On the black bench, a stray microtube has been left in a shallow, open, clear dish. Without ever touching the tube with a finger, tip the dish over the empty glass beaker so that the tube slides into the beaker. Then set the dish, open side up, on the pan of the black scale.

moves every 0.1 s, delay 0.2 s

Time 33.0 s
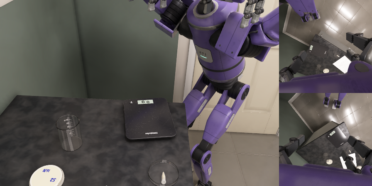C535 R501563476500600500565500424128e468534546 L561561432500600500564500424128e639531434

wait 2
L501500497500499501500
L501500493501497502500
L502501488502494503500e505506496
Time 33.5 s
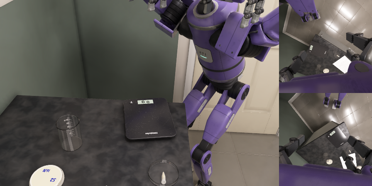C535 R501563476500600500565500424128e468534546 L561561432499600500565500424128e639532434

L502502483502492504500e508508495
L503503480503491505500e510511492
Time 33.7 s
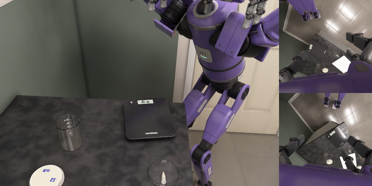C535 R501563476500600500565500424128e468534546 L561561429497600502568503427128e640533433

L503504476504489506500e511514490
L504506471504487506500e511517488
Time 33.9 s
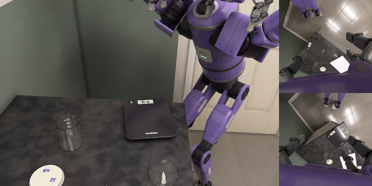C535 R501563476500600500565500424128e468534546 L562562425493600504573507432128e642536431

L504509468505486506500e511519486
L503513465506485506500e510522484
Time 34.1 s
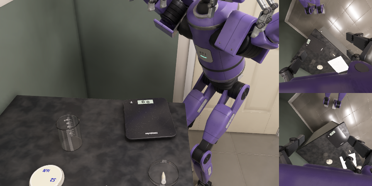C535 R501563476500600500565500424128e468534546 L563563419488599506579513440128e645540428

L501516464507484506500e508524483
L499521463508484506500
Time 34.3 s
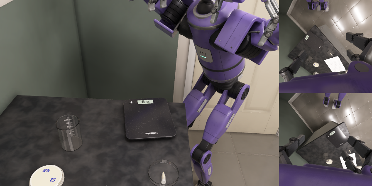C535 R501563476500600500565500424128e468534546 L564566411482598509584520450128e647544425

L497525462508484505500e504527480
L494529462509484503500e499527478
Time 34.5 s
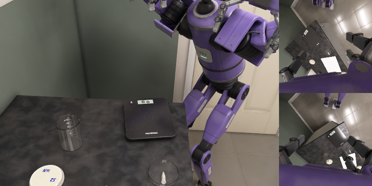C535 R501563476500600500565500424128e468534546 L563570403476596513589528463128e649551420

L489533464510484502500e495527477
L485537467510484500500e491528476
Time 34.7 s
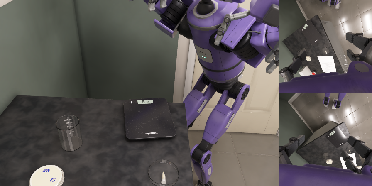C535 R501563476500600500565500424128e468534546 L562577394471594517591533476128e649557416

L481540470509485499500e487527476
L477543473508486497500e483525477
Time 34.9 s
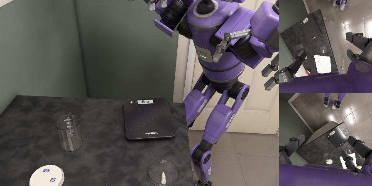C535 R501563476500600500565500424128e468534546 L559585387468592521593535490128e647563410

L473543478507488496500
L470544482506489495500e475520480
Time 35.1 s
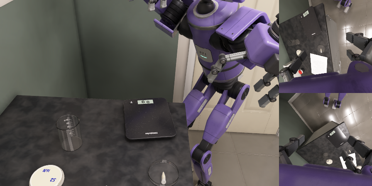C535 R501563476500600500565500424128e468534546 L554594381467591524594533503128e643569405

L468543486505489493500e472514482
L467540490503490492500e469512483
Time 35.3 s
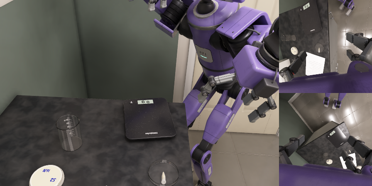C535 R501563476500600500565500424128e468534546 L548604376469591526595529513128e637573400

L467538492501491492500e469508486
L469536494499492492500e468504488
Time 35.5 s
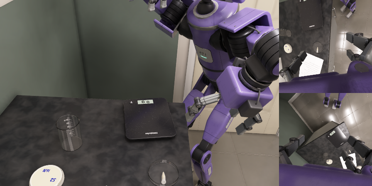C535 R501563475500600500565500424128e468534546 L540613374473592527595522521128e630576396

L471531496497493491500e468500491
L473528497496494491500e468498493
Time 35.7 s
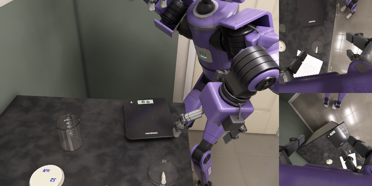C535 R501563476500600500565500424128e468534546 L533621373477594526595516527128e622577393

L475523496495494492500e469495495
L478519495494494493500e472493497
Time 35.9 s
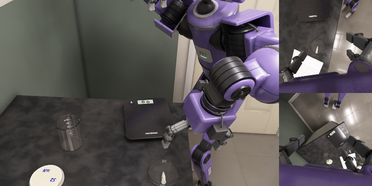C535 R501563476500600500565500424128e468534546 L527628372483596523595510531128e615577391

L482516495493495493500e475492499
L485512495492496494500e477491500
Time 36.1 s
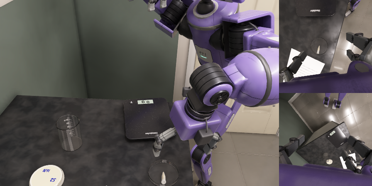C535 R501563476500600500565500424128e468534546 L522632371488598518594505535128e608575390

L487509495492496494500e478491501
L489506494493496495500e482491502
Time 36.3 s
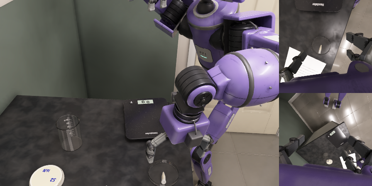C535 R501563476500600500565500424128e468534546 L519635370493599512593502537128e603573390

L492504494494497497500e485491502
L494503495495498497500e489494502
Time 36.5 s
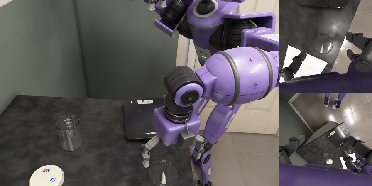C535 R501563476500600500565500424128e468534546 L516637368497600507592500540128e598571391

L496502496496499498500e492494502
L497500498497499499500
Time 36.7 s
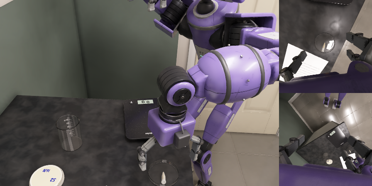C535 R501563476500600500565500424128e468534546 L515637367499600503591500542128e596570391

L499500499
hold
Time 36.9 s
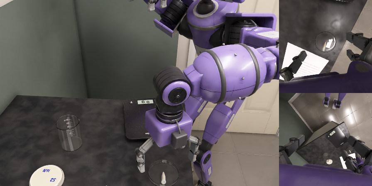C535 R501563476500600500565500424128e468534546 L514637366500600501591500542128e594569392

hold
L499506500500501500479
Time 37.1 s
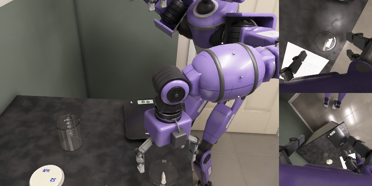C535 R501563476500600500565500424128e468534546 L514637366500600500590500543128e594569392

L499513500
L500520500
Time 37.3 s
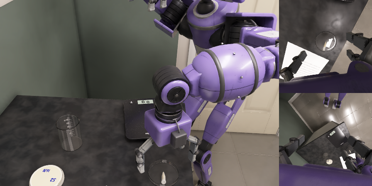C535 R501563476500600500565500424128e468534546 L514638366500600500591500542128e594569391

L500522500
L500517500
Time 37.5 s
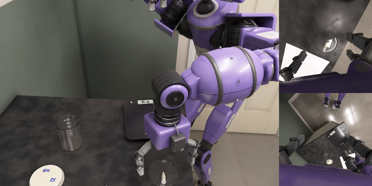C535 R501563476500600500565500424128e468534546 L514643366500600500591500542121e594571391

L500511500
L500505500499500500500
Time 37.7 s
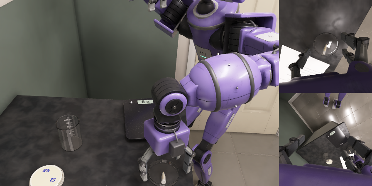C535 R501563475500600500565500424128e468534546 L514647366500600500591500542107e594572391

hold
hold
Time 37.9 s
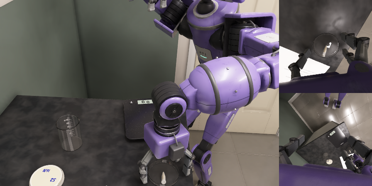C535 R501563476500600500565500424128e468534546 L514648366500600500591500542107e593573391

L500500500500500500472
hold
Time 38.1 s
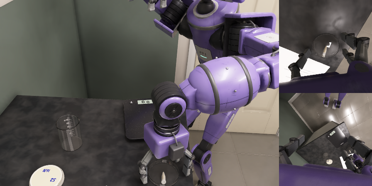C535 R501563476500600500565500424128e468534546 L514648366500600499591500542107e593573391

hold
hold
hold
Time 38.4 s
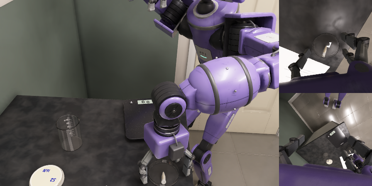C535 R501563476500600500565500424128e468534546 L514648366500600499591500542104e593573391

hold
hold
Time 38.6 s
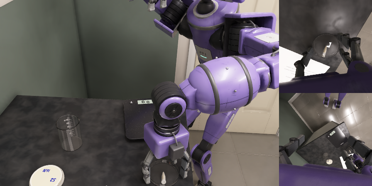C535 R501563476500600500565500424128e468534546 L514648366500600500591500542083e593572391

L500500500500500500494
hold
hold
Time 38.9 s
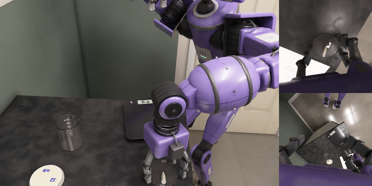C535 R501563476500600500565500424128e468534546 L514648366500600500591500542083e593572391

hold
hold
hold
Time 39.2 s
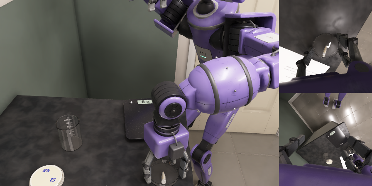C535 R501563476500600500565500424128e468534546 L514648366500600500591500542083e593572391

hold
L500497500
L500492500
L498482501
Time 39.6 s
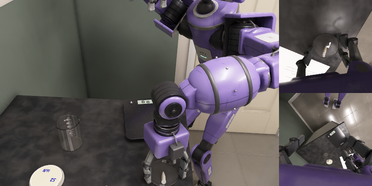C535 R501563476500600500565500424128e468534546 L514648366500600500591500542083e593572391

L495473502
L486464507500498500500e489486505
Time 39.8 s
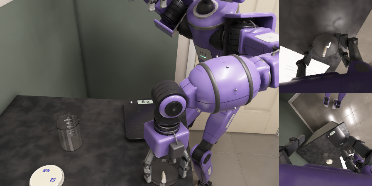C535 R501563476500600500565500424128e468534546 L514645366500600500591500542083e594571391

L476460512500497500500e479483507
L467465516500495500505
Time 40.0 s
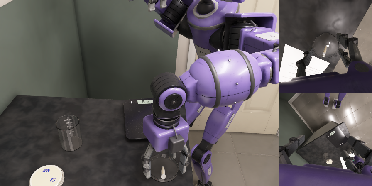C535 R501563476500600500564500424128e468534546 L512639367500600500591500542084e592569392

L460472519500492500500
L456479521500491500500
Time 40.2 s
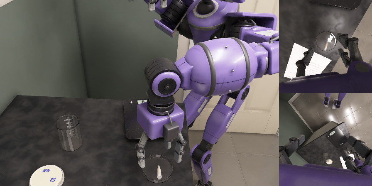C535 R501563476500600500565500424128e468534546 L506629370500600500589500545084e585565393

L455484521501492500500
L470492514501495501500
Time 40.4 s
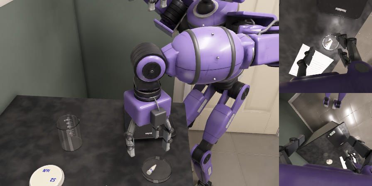C535 R501563476500600500565500424128e468534546 L497624374500600500586500551077e576564396

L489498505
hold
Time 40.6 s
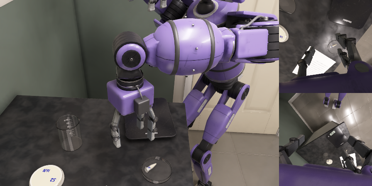C535 R501563476500600500565500424128e468534546 L487621379500600501583499556079e569563398

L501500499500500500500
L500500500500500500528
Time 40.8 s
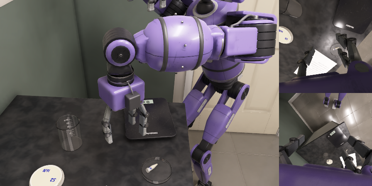C535 R501563476500600500564500424128e468534546 L486621379500600501583500556079e569563398

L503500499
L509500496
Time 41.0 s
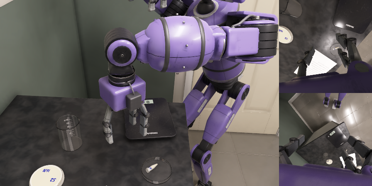C535 R501563476500600500565500424128e468534546 L486621379500600501583500556081e569563398

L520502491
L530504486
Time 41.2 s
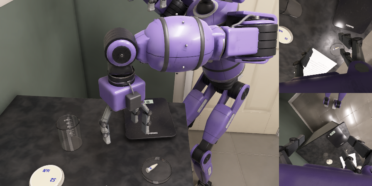C535 R501563476500600500565500424128e468534546 L487621379500600501583500556108e571563398

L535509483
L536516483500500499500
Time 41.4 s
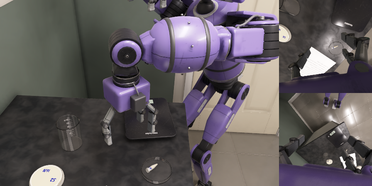C535 R501563476500600500565500424128e468534546 L493621377499600501583500556107e577564396

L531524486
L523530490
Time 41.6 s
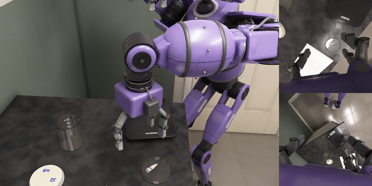C535 R501563476500600500564500424128e468534546 L500624373499600501583500556107e584565394

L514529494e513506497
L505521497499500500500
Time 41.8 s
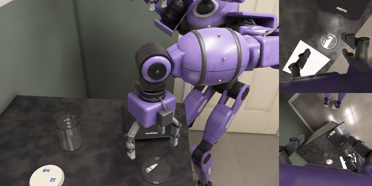C535 R501563476500600500565500424128e468534546 L507630370500600500583500556107e589568392

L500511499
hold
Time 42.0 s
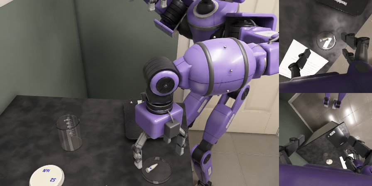C535 R501563475500600500565500424128e468534546 L509636369500600500583500556107e590568392

L500500500
hold
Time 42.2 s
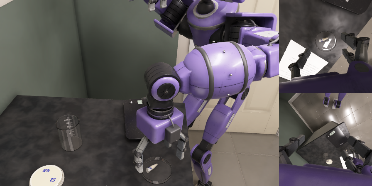C535 R501563476500600500565500424128e468534546 L509638369500600500583500556107e590569392

hold
L500504501
L500510501
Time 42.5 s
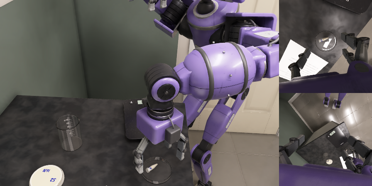C535 R501563476500600500565500424128e468534546 L509638369500600500583500556107e590569392

L500517500501500500500
L499522501
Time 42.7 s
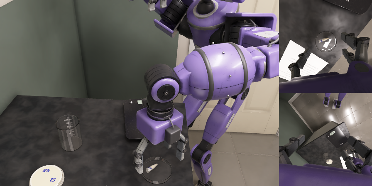C535 R501563476500600500565500424128e468534546 L509640369500600500583500556107e590569392

L499520501
L500513501
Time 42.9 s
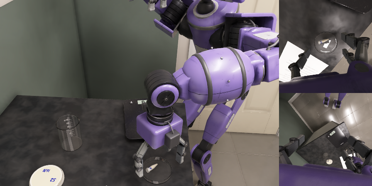C535 R501563476500600500565500424128e468534546 L509644369500600501583500556107e590571391

L500506500
hold
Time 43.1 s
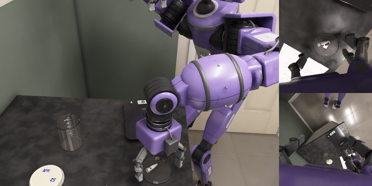C535 R501563476500600500565500424128e468534546 L509648369500600501583500556107e590573391

hold
L500500500500500500472
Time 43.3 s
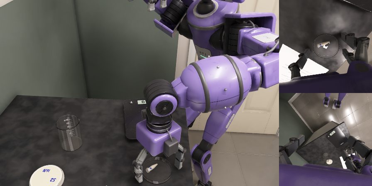C535 R501563476500600500565500424128e468534546 L509648369500600501583500556107e590573391

hold
hold
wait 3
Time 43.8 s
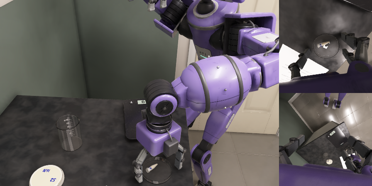C535 R501563476500600500565500424128e468534546 L509648369500600500583500556106e590573391

hold
hold
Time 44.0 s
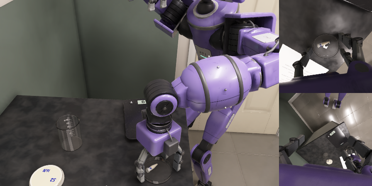C535 R501563476500600500565500424128e468534546 L509648369500600500583500556082e590573391

L500501500500500499495
hold
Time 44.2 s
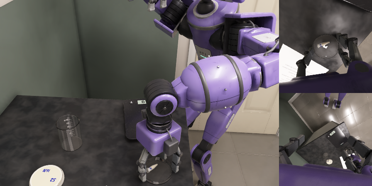C535 R501563476500600500565500424128e468534546 L509648369500600500583500556082e590573391

hold
L501498500
